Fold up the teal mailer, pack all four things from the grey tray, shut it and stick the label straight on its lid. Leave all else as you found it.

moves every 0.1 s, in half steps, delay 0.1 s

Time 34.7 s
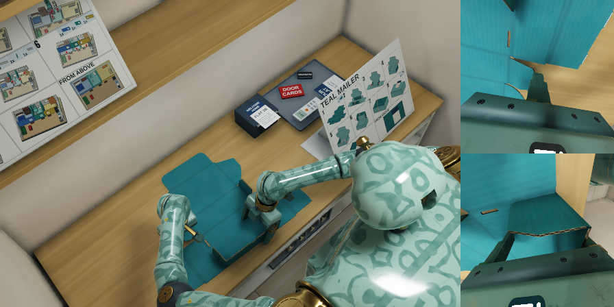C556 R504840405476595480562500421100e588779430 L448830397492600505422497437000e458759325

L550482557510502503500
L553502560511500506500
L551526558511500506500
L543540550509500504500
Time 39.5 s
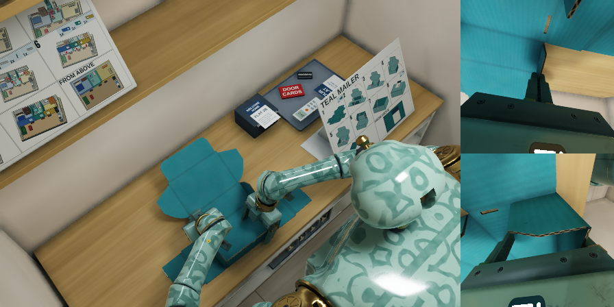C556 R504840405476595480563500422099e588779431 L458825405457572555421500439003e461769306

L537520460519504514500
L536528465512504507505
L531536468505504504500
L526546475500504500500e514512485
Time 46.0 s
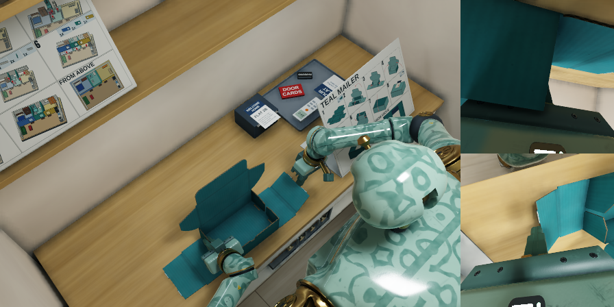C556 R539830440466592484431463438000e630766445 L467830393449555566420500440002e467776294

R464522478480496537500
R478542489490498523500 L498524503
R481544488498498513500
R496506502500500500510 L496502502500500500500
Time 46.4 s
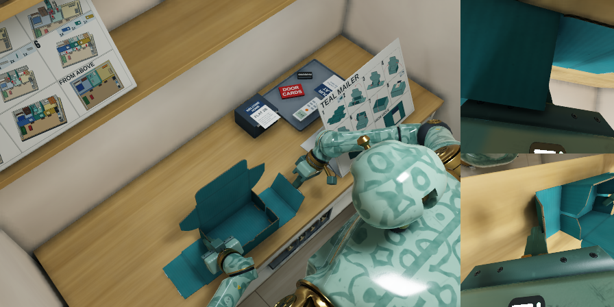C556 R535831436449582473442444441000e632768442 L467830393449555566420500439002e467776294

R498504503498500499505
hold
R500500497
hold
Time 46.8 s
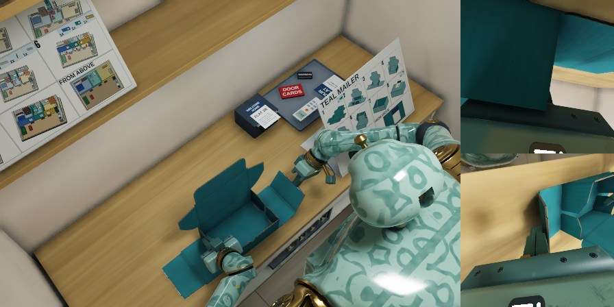C556 R534832437449582472442444442000e632769442 L466830394449555566421500439002e467776294

R497500498502500501500 L500508500
R485500494501500506500 L500518500
R479506492500498507500 L500526500
R482520491498498506500
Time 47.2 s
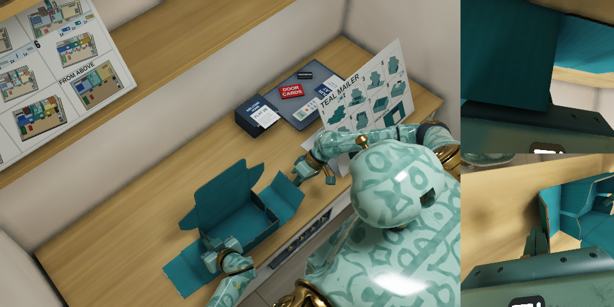C556 R533832436447580472443442441000e631770441 L467830394449555566421500439002e468776294

R486532495
R490538497500500503500
R491524496504500505500
R489492492502498507500
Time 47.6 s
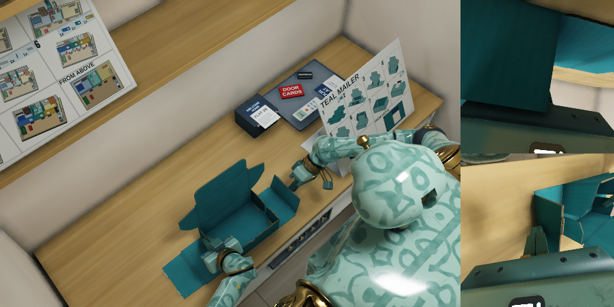C556 R531838435445579472445441441000e630773439 L467830394449555566421500439002e468776294

R481464486502496511500
R470452480501496516500
R465452476501496518500
R464460478500496517500
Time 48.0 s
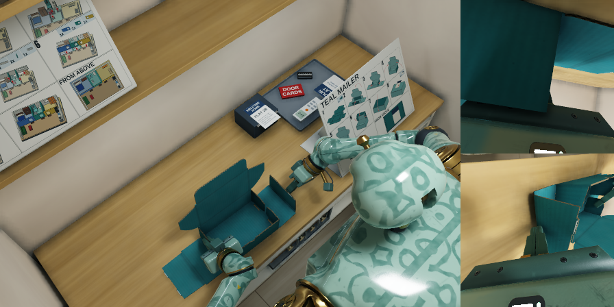C556 R528830432438574473452437439000e631772439 L467830394449555566421500439002e468776294

R461468478501496516520
R450468473501496518500
R442470457501496516531
R446482439502500507500
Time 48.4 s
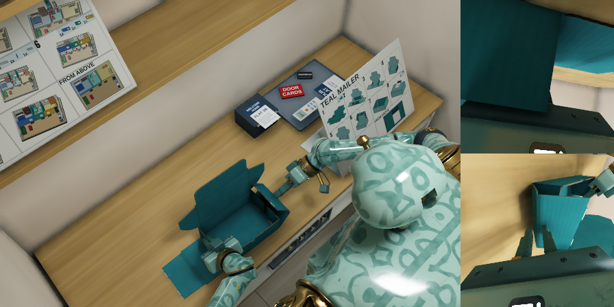C556 R520823427430566472462432437034e628775438 L467830394449555566421500439002e468776294

R455496434509504492509
R468512453526512469500
R474520481540520453500
R479522502548526446500e390526470
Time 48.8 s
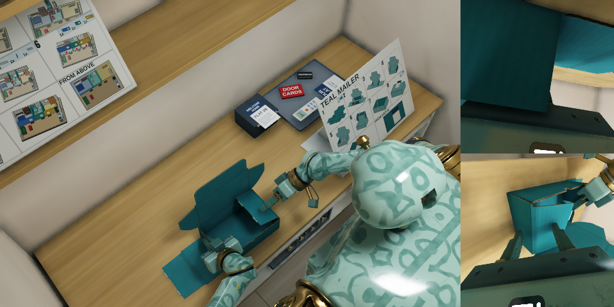C556 R512823416438577484451446432058e614781433 L467830394449555566421500439002e468776294

R483524512547528448500
R488530519545526456500
R495534524538520469494
R502530527530512483500
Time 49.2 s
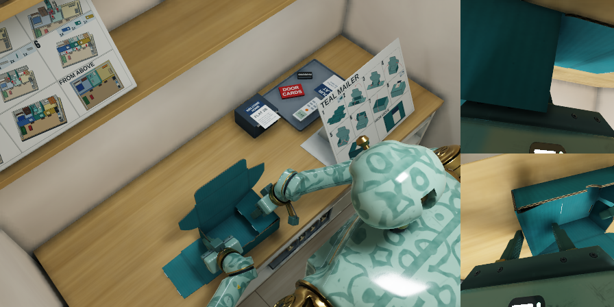C556 R509829418469592524425492434057e595785425 L467830394449555566421500439002e468776294

R508520529525506496473
R506508529524504511500
R502504524522502517478
R498512516514500511500
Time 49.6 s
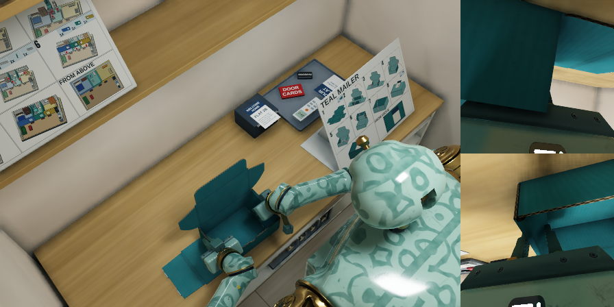C556 R510831422468587538423499436021e596786424 L467830394449555566421500439002e468776294

R502522514
hold
R500524513
hold
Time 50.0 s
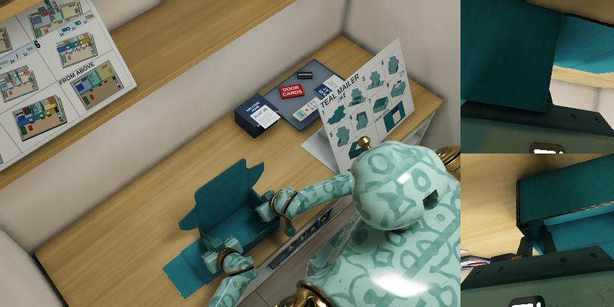C556 R510831422463584541423498436018e598786425 L467830394449555566421500439002e468776295

hold
R502510507
R506500505e499500502
R505498504
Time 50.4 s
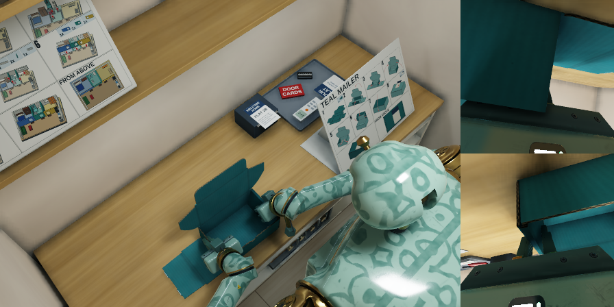C556 R510831422463584541423497436017e598786425 L467830394449555566421500439002e468777294

R505498504
hold
hold
hold
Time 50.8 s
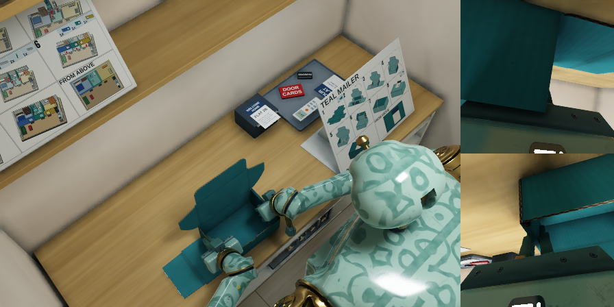C556 R511831423465584542423499437011e598786425 L467830394449555566421500439002e468776294

hold
R496514505
R494526508
R494538508501498498503
R494548508500498497497
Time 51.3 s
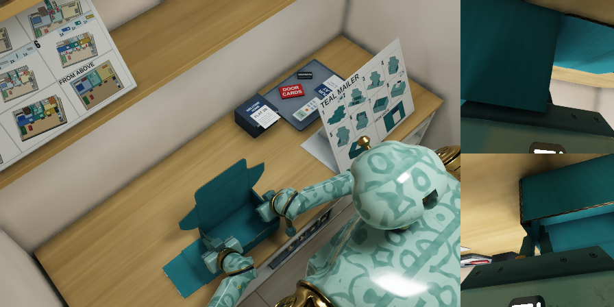C556 R511831423464583543423500436012e598786424 L467830394449555566421500439002e468776295

R494536508
R499520504
R498526499 L504516501
R498532499 L508506503
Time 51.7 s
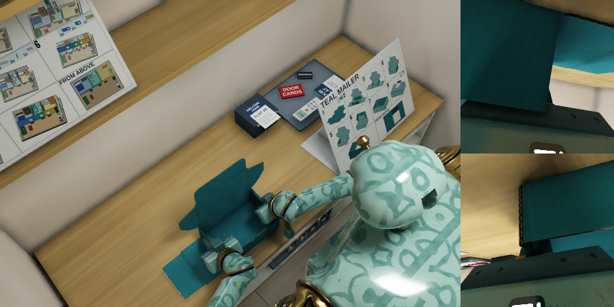C556 R510836424465583543423500436010e597786424 L466830394449555566421500439002e468777294

R500532500 L509504504
R500532500 L509502504
R500532500498498499504 L508500503
L506496505
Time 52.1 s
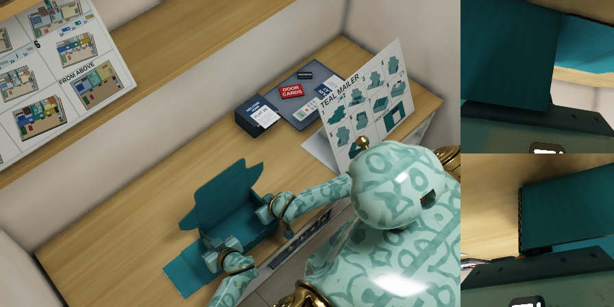C556 R510837424466584543423501437010e597786424 L467830394448555565421499438002e468777295

hold
L506496505
R498524503505500504497
hold
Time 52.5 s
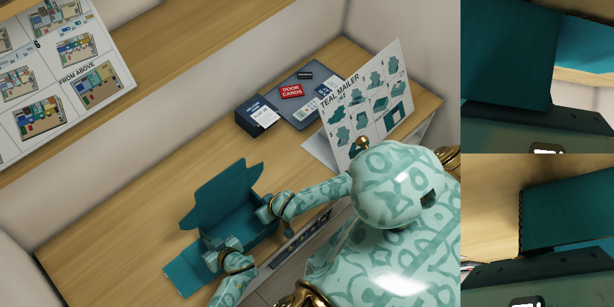C556 R510838423466585540424500436014e597786424 L467830394448555565421499438002e468777295

hold
hold
hold
L499500502500500500500
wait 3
L499502502500500500500
hold
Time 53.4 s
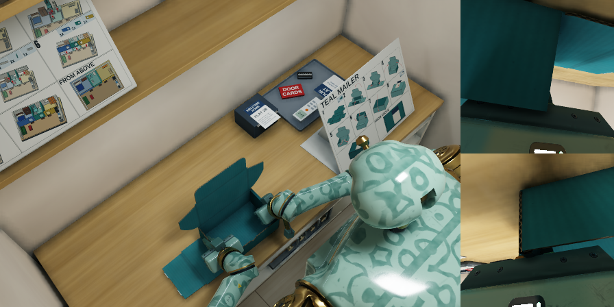C556 R510838423466585540424500435011e597786424 L467830393448555565422499438002e468777294

hold
L499500502
R499520504506502505489 L499500502500500500512
R499510504
R498500503 L500488500500502500507
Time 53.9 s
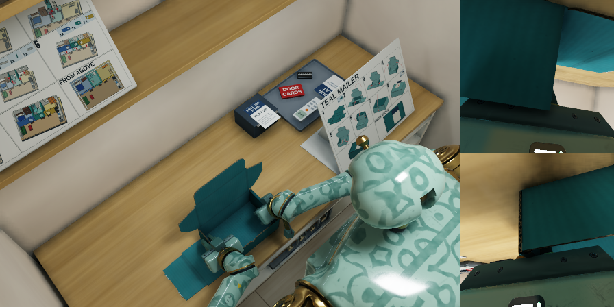C556 R510838423467585540424500436009e597786424 L467830394448555565422499438014e468777294

R498498503 L507444498501504498500
R499496504 L508408486498504496500e473468480
R506498502503498502500 L487420458484500488500e461448468
R510500503 L462452431470496477491e456432459
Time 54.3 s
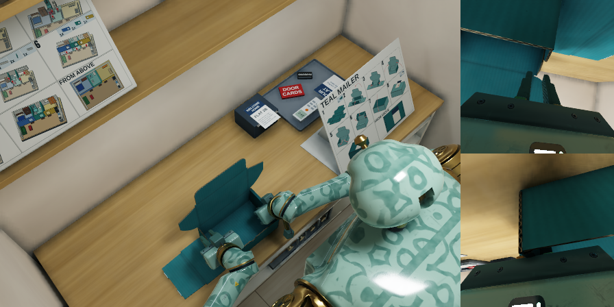C556 R510837424465584542423500436009e598787424 L466816390451560563421500439021e463771290

R510502503500496500500 L445484414461494468500e455420454
R512502504500496500500 L438504406458492466495e460420453
R514502505500496500500 L436512402455492466500e470424460
R512502504503496500500 L438516406455492464495
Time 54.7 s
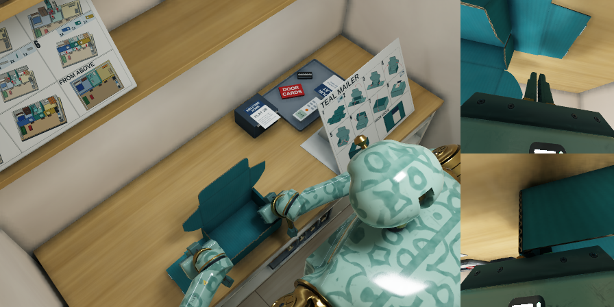C556 R512838425464584541425500434009e601786426 L454815371466585540424499435005e455755280

R508510503505496496500 L445530416455492464500
R503516502506498495500 L458552433456494462500
L478584463458496463500
L493602490464498468500
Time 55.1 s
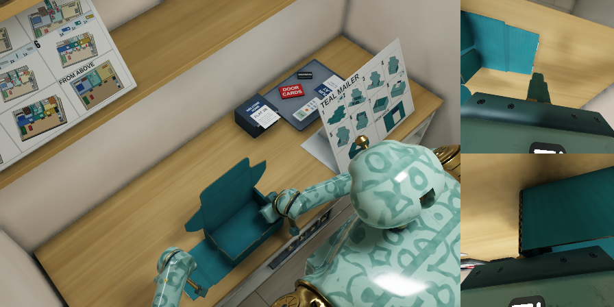C556 R513838425466585540426501433009e601786426 L446826357490599510426499433000e453751282

L500588500479500482500
L501562498
L501540498
L500526500
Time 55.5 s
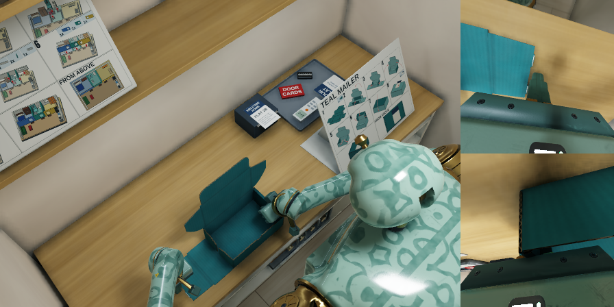C556 R513838425466585540426502433009e601786426 L446841357498600500426499433000e455759290

R503514502 L499514502
hold
hold
L508506506
L514506511500502500500
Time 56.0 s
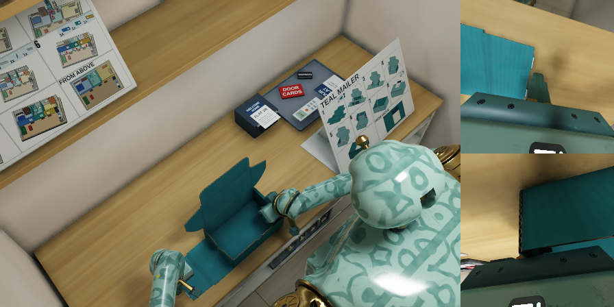C556 R513838425466585540426502433009e600786426 L446841357498600500426498433000e455759291

L519504514
L519504514
L510498510
L508490509
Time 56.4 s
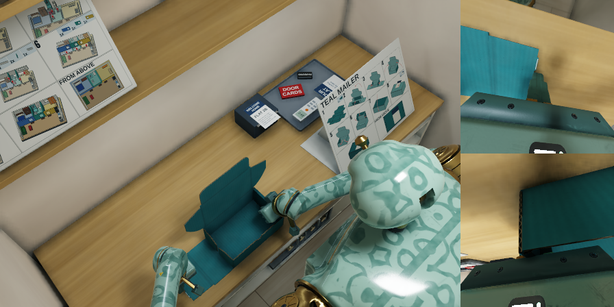C556 R513838425466585540426502433009e601786426 L447841358497600499425497434000e455760292

L512478511508500496500
L513468512515500494500
L518464516521500488500
L521462518528502483500
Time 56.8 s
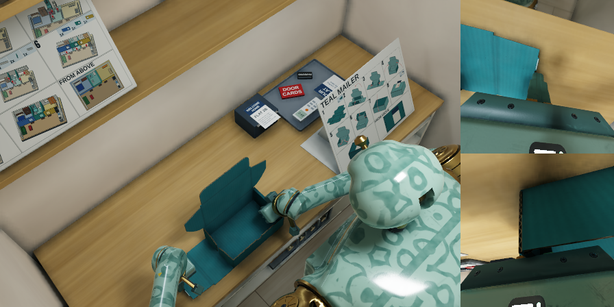C556 R513838425466585540426502433009e601786426 L448837359499600505425503433000e454757288

L529464524538504469500
L536468532548506459500
L543474540551506458500
L539484542546506465500
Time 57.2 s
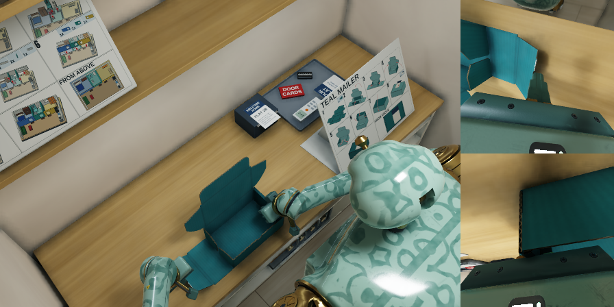C556 R513838425466585540426502433009e601786426 L453830364522592532428537441000e456755279

L529502534535506474500
L518524526523504482500
L511538518513502490500
L508542513506500495500
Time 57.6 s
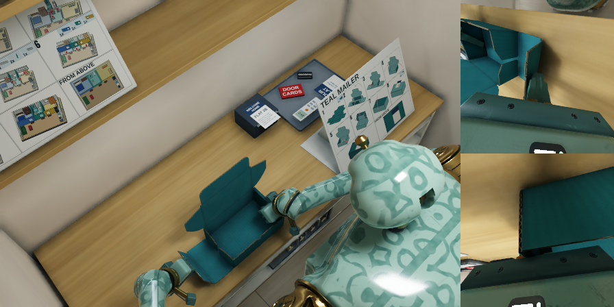C556 R513838425466585540426502433009e601786426 L458832370538578550435561454000e459761280

L504540508503500500500
L502532507503500502500
L506502509508500503500
L514470515510502503500
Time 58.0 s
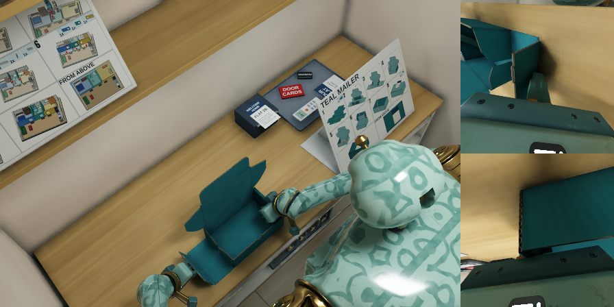C556 R513838425466585540426502433009e601786426 L458839371538576553435562456000e461764281

L522452521512502504500
L528450529513502502500
L529458532514504501500
L528466533516504499520
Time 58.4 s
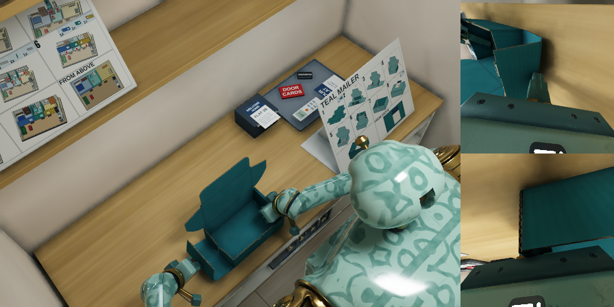C556 R513838425466585540426502433009e601786426 L462829375537572559433564463000e460762278

L533468542518504499500
L546466549518504499540
L565478546510502500530
L575492536499498504516
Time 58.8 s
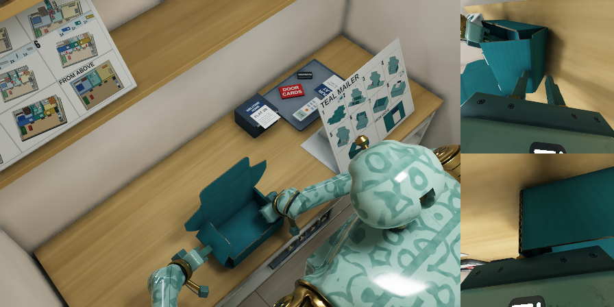C556 R513838425466585540426502433009e601786426 L472822384539564566432569473050e461764280

L558506523483492520500
L534514515470488533500e497510538
L512518514462482541500e509530552
L501522516456476549500
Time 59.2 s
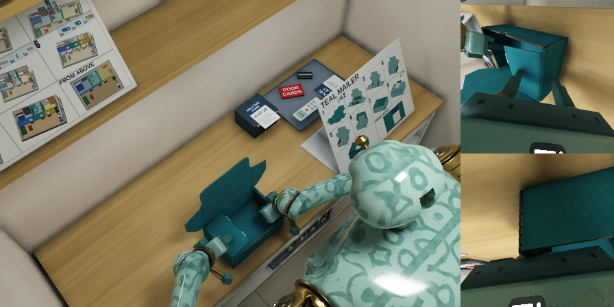C556 R513838425466585540426502433009e601785426 L481824388524578558425552460058e461767287

L488524516458474553500
L480528513464476551500
L476532505475480544494
L474528498489486532500
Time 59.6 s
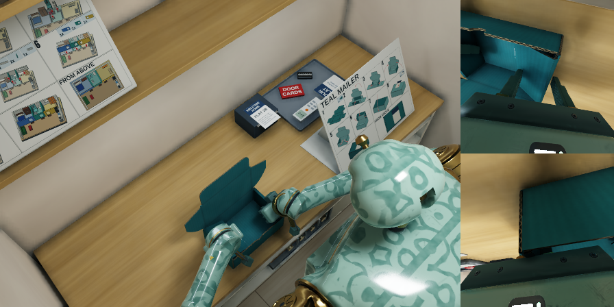C556 R513838425466585539426502433009e600786426 L479829391485592535423512437058e466775304

L470520493504492525476
L469510494516496525500
L476498499519500522478
hold
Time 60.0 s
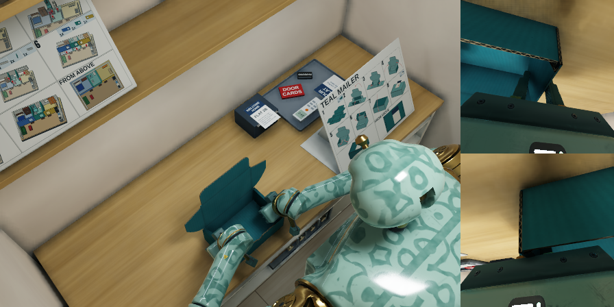C556 R513838425466585540426502433009e600786426 L474832390467586539425501433018e468777301

L492494501504500505500
hold
hold
hold
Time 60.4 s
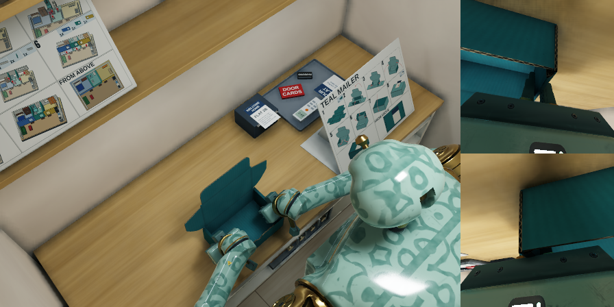C556 R513838425465585540426501433009e601786426 L474832390464584541425501434011e468777300

hold
hold
L494508501
L494518501499500502504
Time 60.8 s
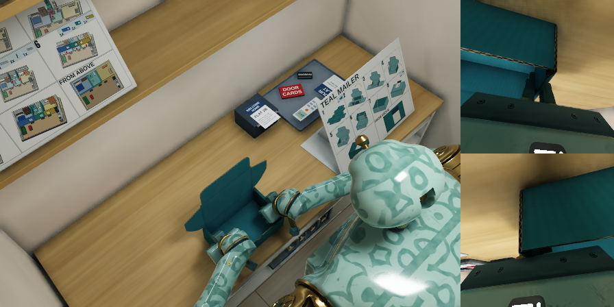C556 R513838425466585540426501433009e600786426 L474832390464584541425501434010e468777300

L496528499
L497532498500500500494
L497526498
L495518496
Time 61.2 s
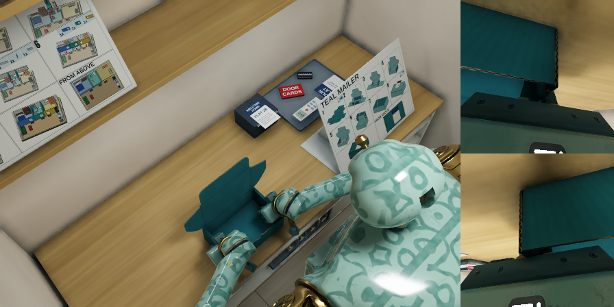C556 R513838425466585540426502433009e600786426 L473836391464583542425501434010e469778300

L497526498
L498532496
L500534497
L498534499
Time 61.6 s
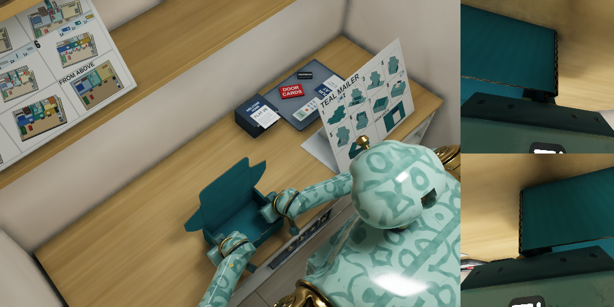C556 R513838425466585540426502433009e600786426 L473837391464584541426500433010e470779301

L498530499500500500504
hold
hold
hold
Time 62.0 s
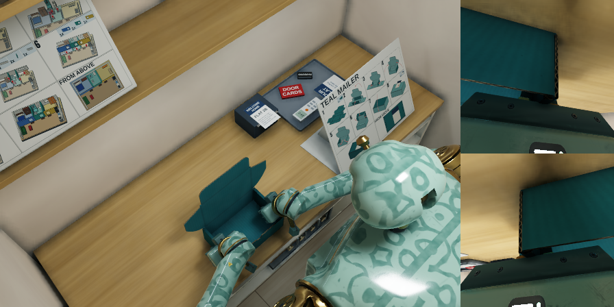C556 R513838425466585540426502433009e600786426 L474838390466585539425501433014e469779301

L494526501504500505497
hold
hold
hold
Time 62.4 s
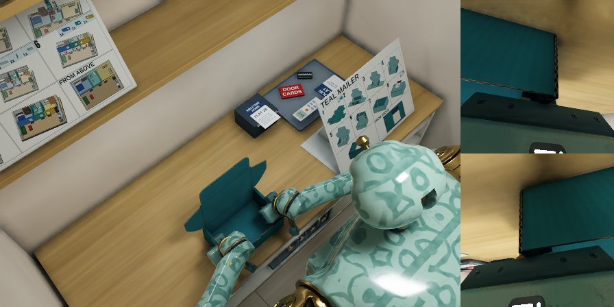C556 R513838425467585540425502433009e600786426 L474838390466585539425500434011e469779301

R499510504 L496488502498500499519e490492503
R498508506 L497448500493500492515e478478506
L505404494498504489500e468466489
L510388477506508485489
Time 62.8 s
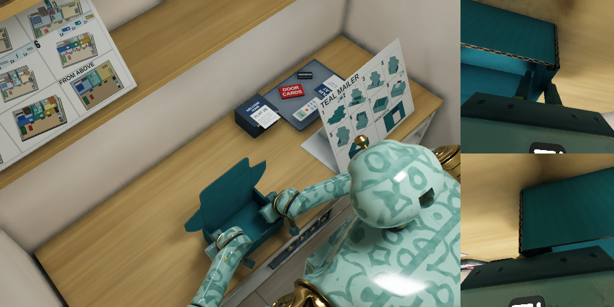C556 R513838425466585540426502433009e600786426 L474828390471589536425502434026e465775302

L482408461519518472500
L450438453528526459492
R499510504 L435460456534526455500
L435474464533524460500
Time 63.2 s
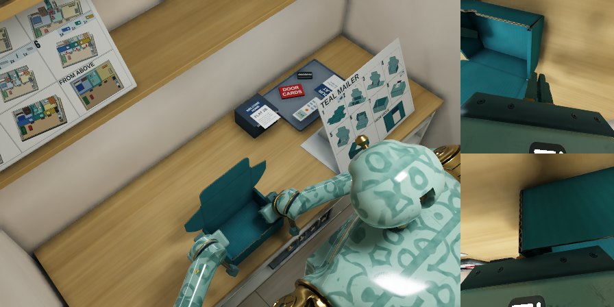C556 R513838425466585540426502433009e600786426 L465813380504583556420536452004e457758280

L432482477530522463495
L423484510531520466500e502498491
L417486541531520466500e507542538
L422490564532520467500e506560582
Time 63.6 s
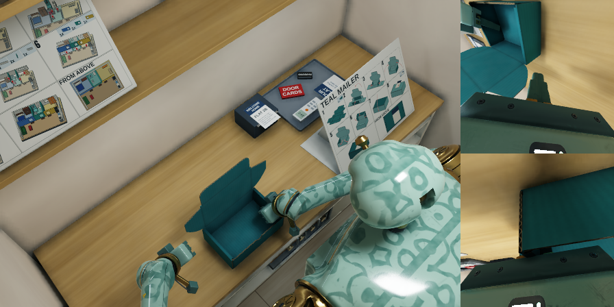C556 R513838425466585540426502433009e600786426 L451811381529568567426560471000e457756278

L430490580530518470500
L474494578520512480500
L533498567
L566500539
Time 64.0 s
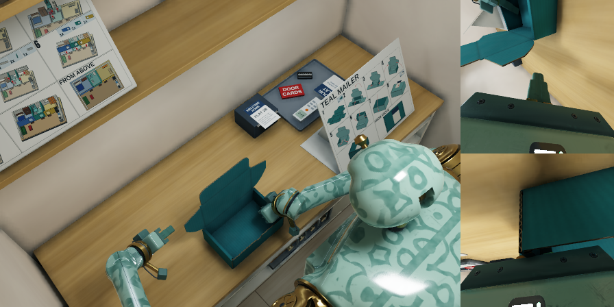C556 R513838425466585540426502433009e600786426 L448809398545552573434574488000e458765296

L574500511
L570502477500500500500
L563502452
L567500448
